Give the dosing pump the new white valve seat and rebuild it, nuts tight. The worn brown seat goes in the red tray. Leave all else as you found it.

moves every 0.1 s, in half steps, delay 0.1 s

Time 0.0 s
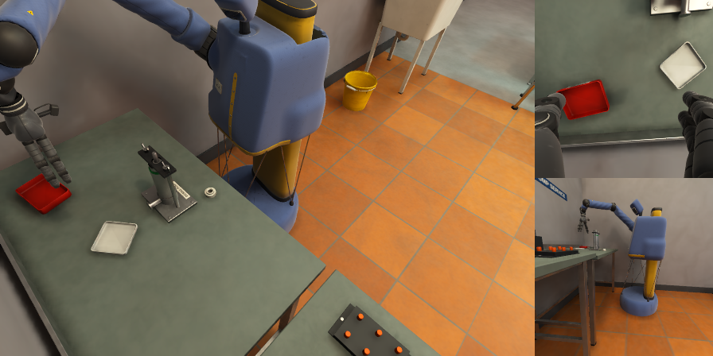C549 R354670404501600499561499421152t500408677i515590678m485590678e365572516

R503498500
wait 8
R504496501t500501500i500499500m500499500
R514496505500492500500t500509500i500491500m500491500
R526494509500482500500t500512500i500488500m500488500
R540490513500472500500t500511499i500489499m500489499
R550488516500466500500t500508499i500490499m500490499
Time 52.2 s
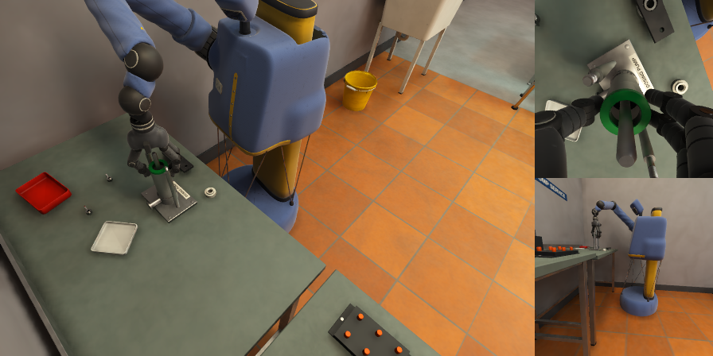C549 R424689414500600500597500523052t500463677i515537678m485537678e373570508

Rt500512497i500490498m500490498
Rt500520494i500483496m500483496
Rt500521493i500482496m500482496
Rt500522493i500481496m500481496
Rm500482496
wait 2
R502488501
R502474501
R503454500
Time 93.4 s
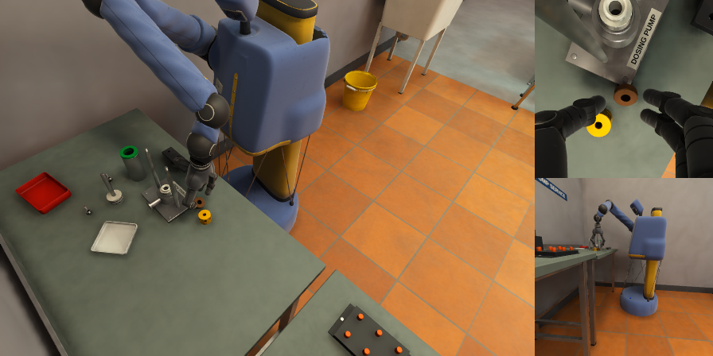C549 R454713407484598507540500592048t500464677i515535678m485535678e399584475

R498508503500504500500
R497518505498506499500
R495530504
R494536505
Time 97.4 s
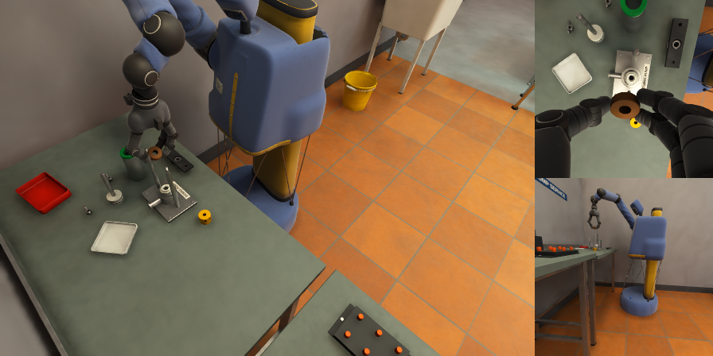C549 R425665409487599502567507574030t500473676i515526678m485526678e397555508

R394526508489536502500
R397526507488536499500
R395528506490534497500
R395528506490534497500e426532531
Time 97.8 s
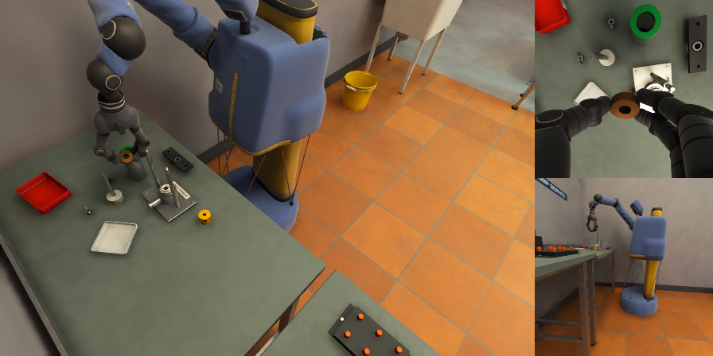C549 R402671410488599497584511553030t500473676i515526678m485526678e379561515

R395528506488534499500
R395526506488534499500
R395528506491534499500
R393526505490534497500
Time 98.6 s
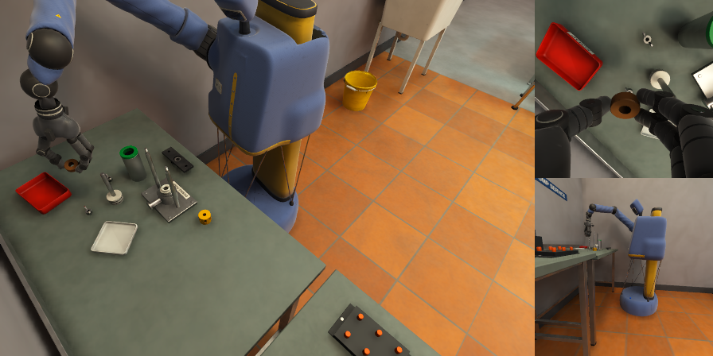C549 R356683412491599489599510504030t500473676i515526678m485526678e352577528

R396528505490534497500e450546528
R395528506491534496500e450548528
R397530507489534495500e453550525
R408544506491530496500e446566521
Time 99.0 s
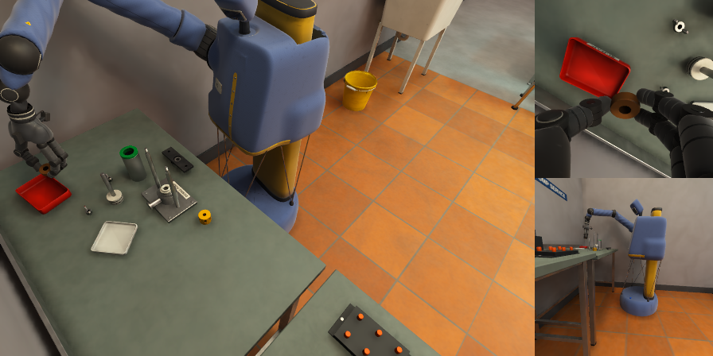C549 R331690413492598484597504476030t500473676i515526678m485526678e339588536

R424562503492526497500
R447580502495518497500
R467584501496512499500
R489566502
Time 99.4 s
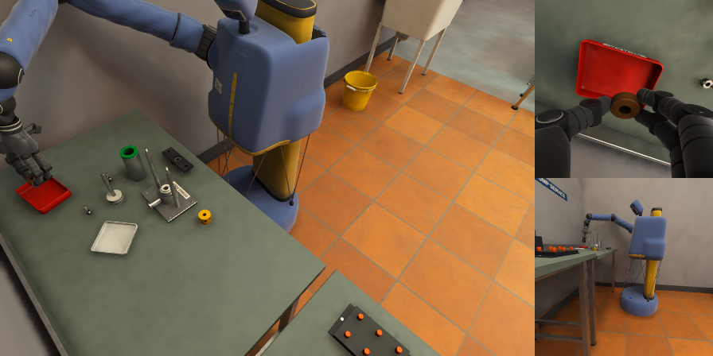C549 R318706414492598482593500463030t500473676i515526678m485526678e330602537

R499544502
R503518500
R503506500500500500500
R503496500
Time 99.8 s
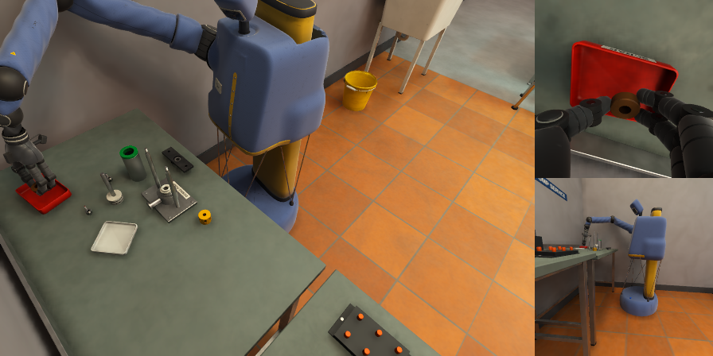C549 R318713414492598481593500462030t500473676i515526678m485526678e328605537

hold
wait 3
R506496499
hold
hold
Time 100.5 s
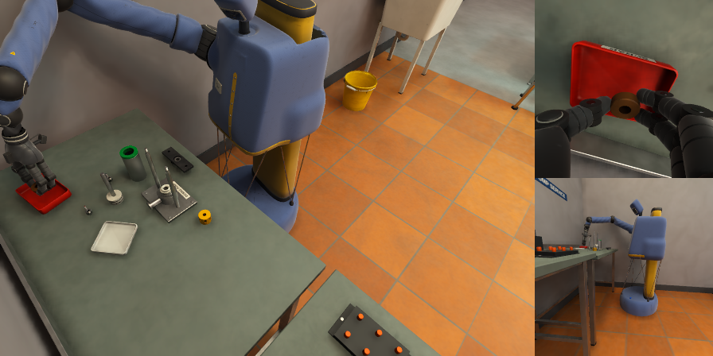C549 R318712414492598481593500462030t500473676i515526678m485526678e328605537

hold
Re509486494
Re523464489
Re531452488
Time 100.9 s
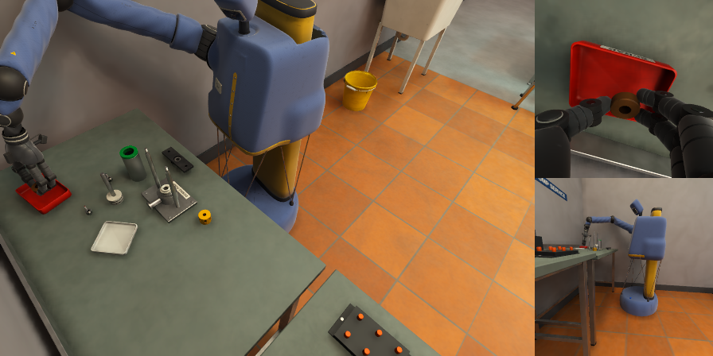C549 R318712414492598481593500462030t500473676i515526678m485526678e329604537

Re535450486
Re536452484
R500496500e537454482
Re537456482
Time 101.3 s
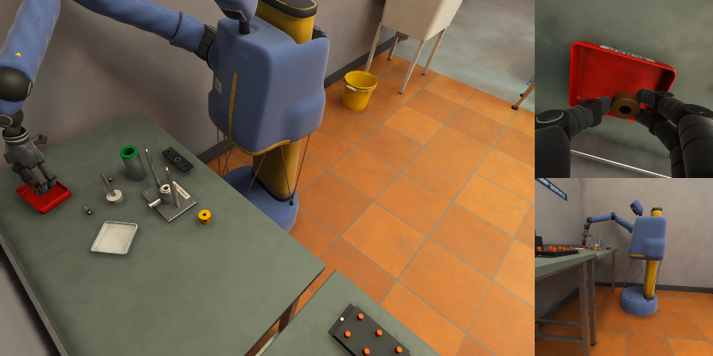C549 R318712414492598481593500462030t500473676i515526678m485526678e338590534

R502496501e534462483
Re520480490
hold
hold
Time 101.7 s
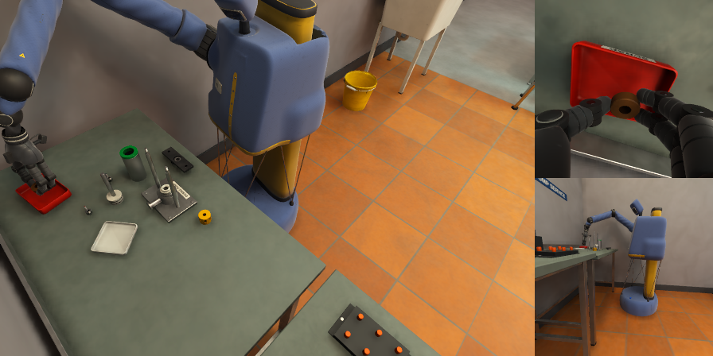C549 R318712414492598481593500462030t500473676i515526678m485526678e344584532

hold
hold
R495504511e479522509
R487516518e462542519
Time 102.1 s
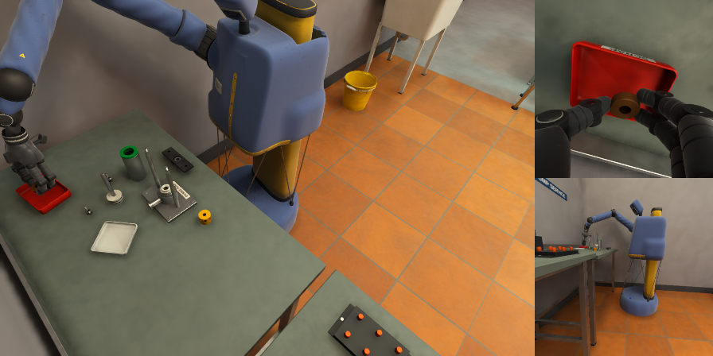C549 R318712414492598481593500462030t500473676i515526678m485526678e343584532

R488534516e454556516
R495544507e457562506
R503536500e466554500
R503522500e476540500
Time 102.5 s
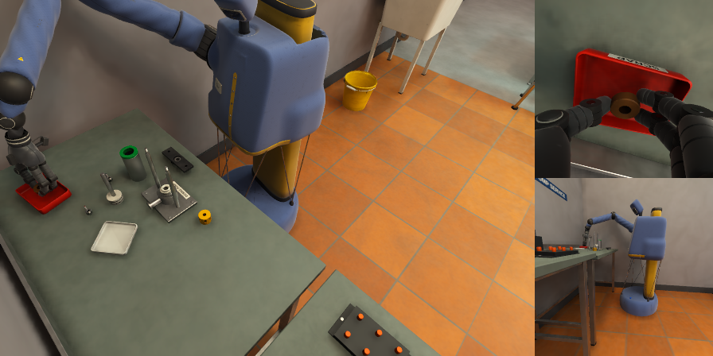C549 R315719417492598481593500462030t500473676i515526678m485526678e336593536

R503508500e487522498
hold
hold
hold
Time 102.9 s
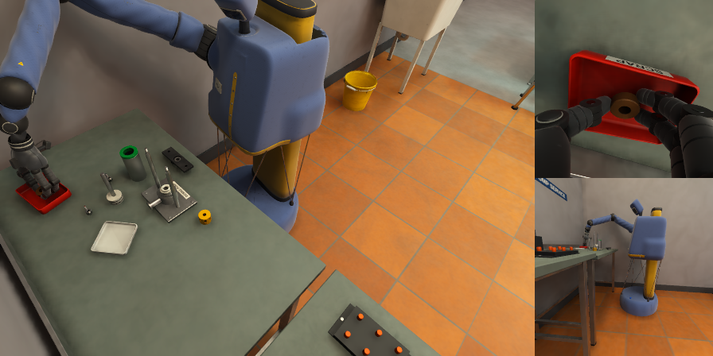C549 R315721416492598481593500462030t500473676i515526677m485525678e333598536

R502500501t500506498i500496499m500495499e493514500
R502498501t500499500i500499500m500499500e489520502
Rt500499500i500501500m500502500e486524502
R503496500t500498500i500503500m500503500
R503492500t500497500i500504500m500504500e493514500
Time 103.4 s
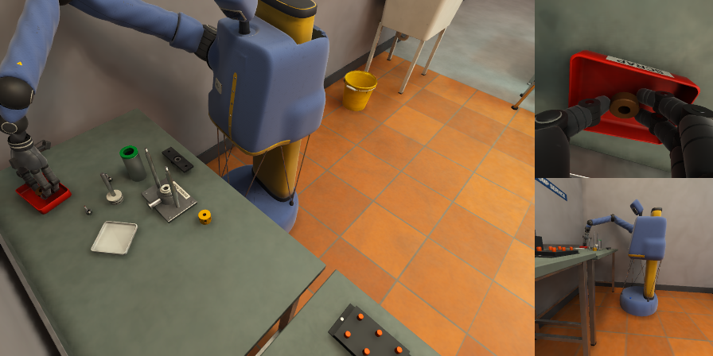C549 R315721416492598481593500462033t500470677i515526677m485526678e331600537

R506488499t500497500i500504500m500504500
R504474501m500504500
R503458500t500497500i500504501m500504500
R503434500t500489500i500512501m500512500
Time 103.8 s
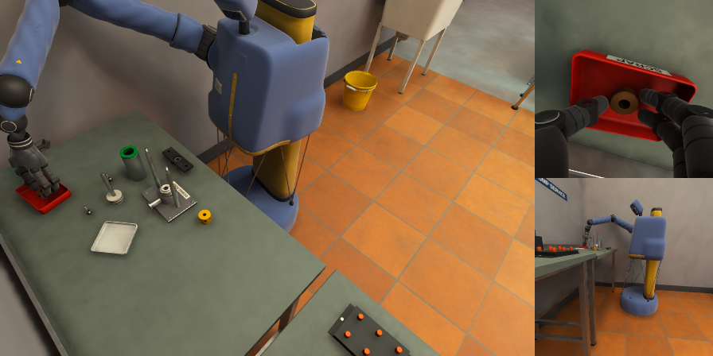C549 R315719417492598481593500462041t500467677i515530677m485531678e331601538

R506418499500498500500t500481500i500520501m500519500e519462504
R521404498502494501500t500475500i500525500m500524500e528450505
R538398498502486501500t500474500i500527500m500526500e534446504
R562408495503476502500t500474500i500527500m500527500
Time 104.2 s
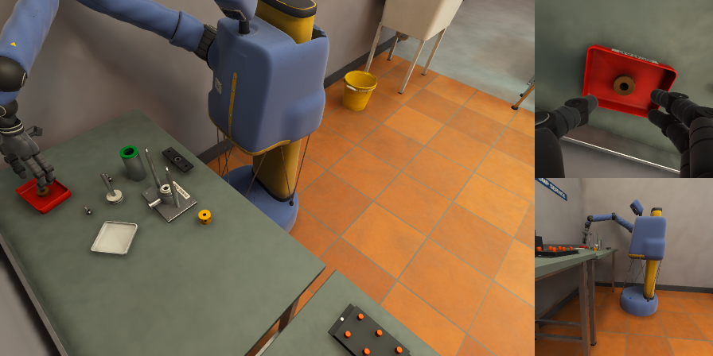C549 R317704417492598481593500464078t500449677i515549679m485549679e335592540

R580422495503470502500t500481500i500522499m500523499
R591436493503466502500t500486500
R592438494502464504500t500491499i500506499
R595438494502464504500e538454498
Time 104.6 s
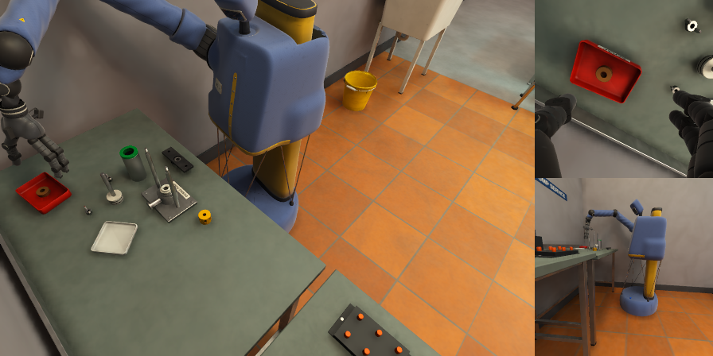C549 R332687416494598481599503483135t500421677i515578678m485579678e342582541

R595436494503464502500t500499500e541454497
R595436494502464501500t500501500e538458498
R592440494502464501500
R592438494500464503500
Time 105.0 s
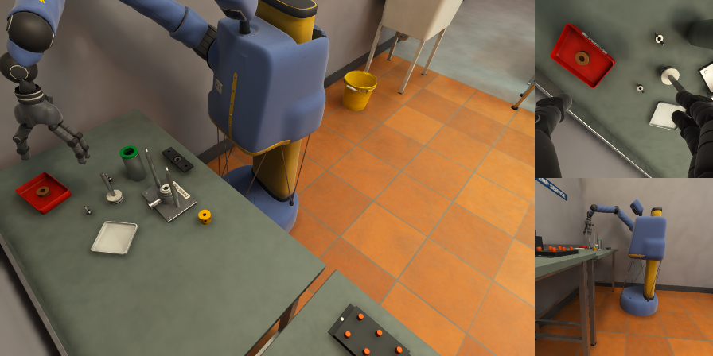C549 R353673415496598480599506513140t500418677i515580678m485580678e353569542

R593438493500464503500
R595438494500464503500
R595440494500464503500e547464496
R592446494500464503500e546466494
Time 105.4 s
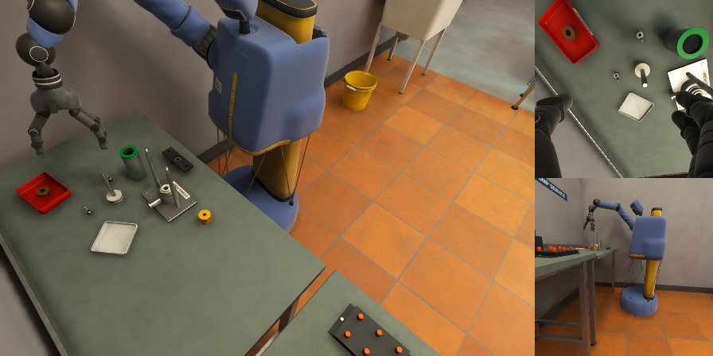C549 R373661414499598480592509538140t500418677i515580678m485580678e362561542

R594452496500464503500e542470493
R595460494500464503500e536474491
R595468494500464503500e534478490
R592474494500464503500e531482488
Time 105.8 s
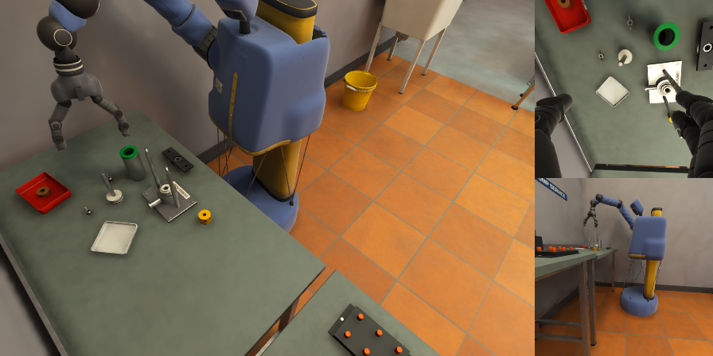C549 R390652413501598480581511558140t500418677i515580678m485580678e369556541

R592482494499464502500e529486486
R593488493499464502500
R595492494498464503500
R595496494498464503500
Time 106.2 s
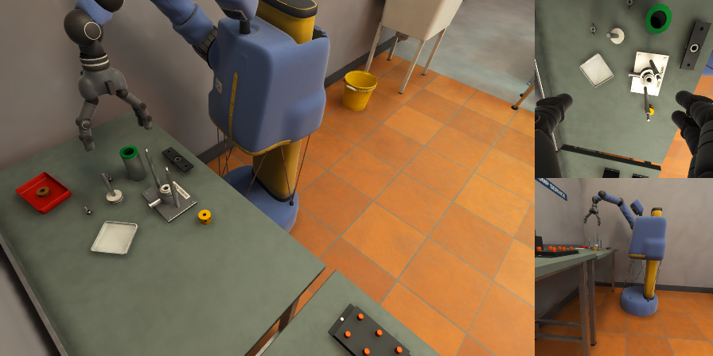C549 R408648412503598480563513577140t500418677i515580678m485580678e377551538

R594498496499464502500
R592500494499464502500
R595500494498464503500e531490480
R595498494498464503500e534490480
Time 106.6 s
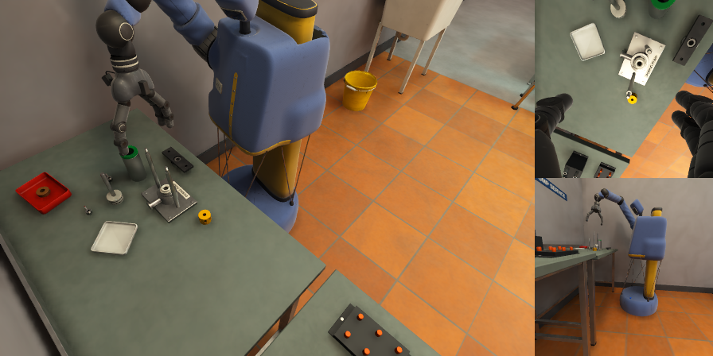C549 R430648411506598480537516591140t500418677i515580678m485580678e385549533

R595498494496464502500e532492479
R592498494496464502500
R592498494496466502500
R595498494496464502500
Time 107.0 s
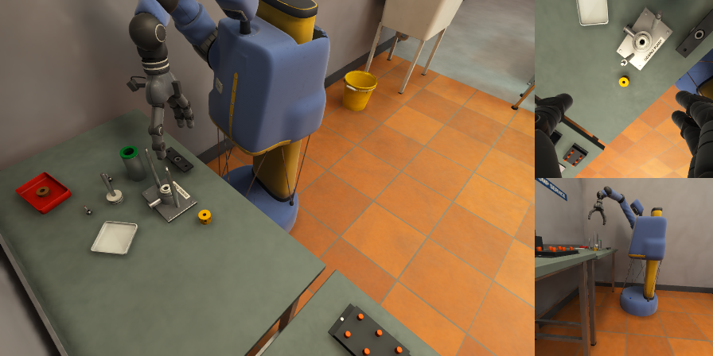C549 R449648410508598480512519597140t500418677i515580678m485580678e394546529

R595500494498464503500
R592498494496464502500
R592500494496464502500
R592498494495464504500e546492476
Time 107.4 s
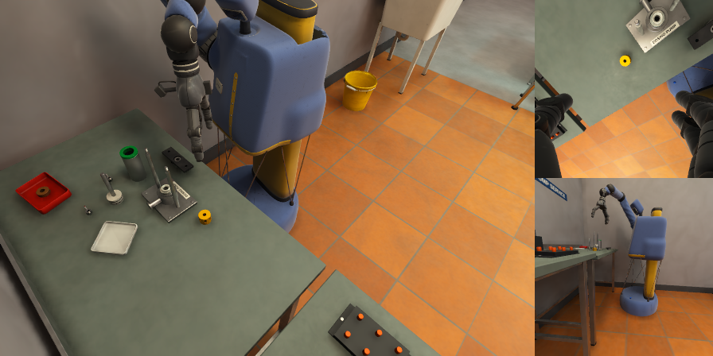C549 R468648409511597480486522597140t500418677i515580678m485580678e402545523

R595500494495466504500e551492477
R595498494495466504500e548496478
R592500494496464502500e545498475
R592498494494464501500
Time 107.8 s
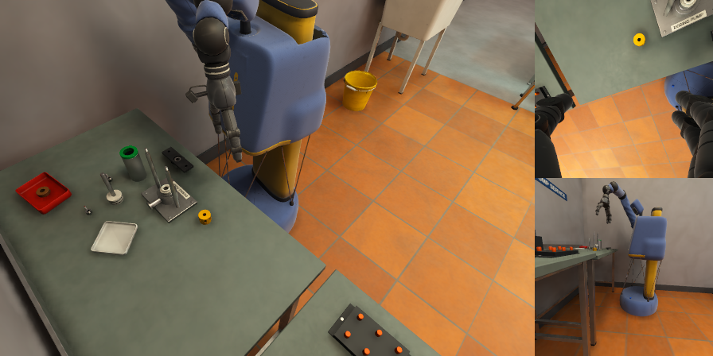C549 R488648408513597480462524589140t500418677i515580678m485580678e414543518

R588498497493466503500
R570500498495474504500
R548498498497482500500
R526498499498490499500
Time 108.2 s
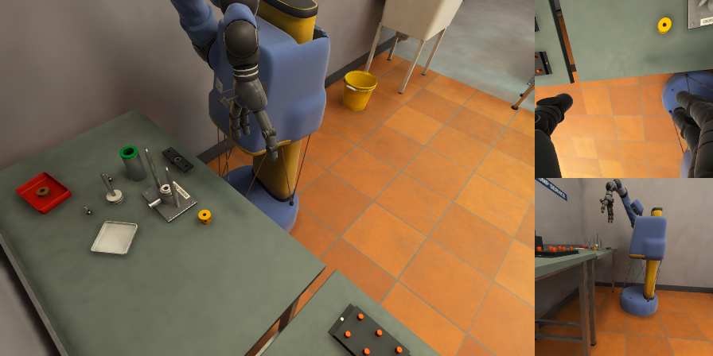C549 R503648407514597480444525579140t500418677i515580678m485580678e422543516

hold
hold
hold
hold
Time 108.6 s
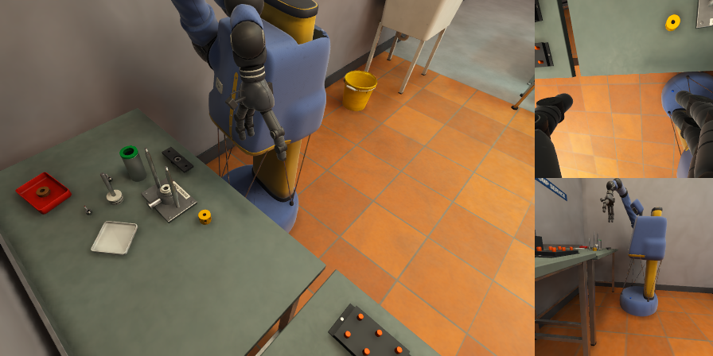C549 R506648407516597480441526576140t500418677i515580678m485580678e423543515

hold
R500498503
hold
R500500503
hold
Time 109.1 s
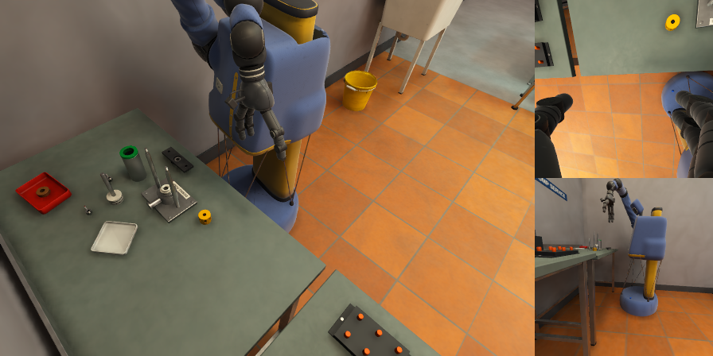C549 R506648407516597480441526576140t500418677i515580678m485580678e423543515

hold
hold
B498500500
B493501500
B485503500
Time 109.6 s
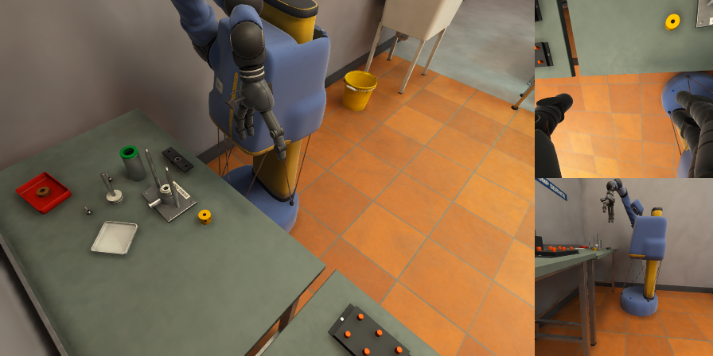C549 R506649407516597480441526576140t500418677i515580678m485580678e423543515

B477505500
B469506500
B462507499
B455508499
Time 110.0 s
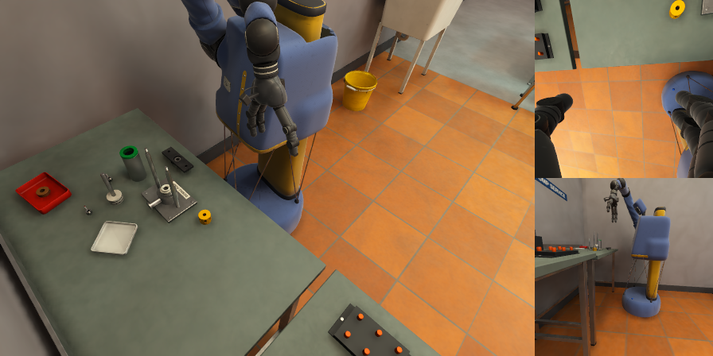C549 R517649413516597480441526576140t500418677i515580678m485580678e435543521

B449509499
B443511500
B438512500
B434512499
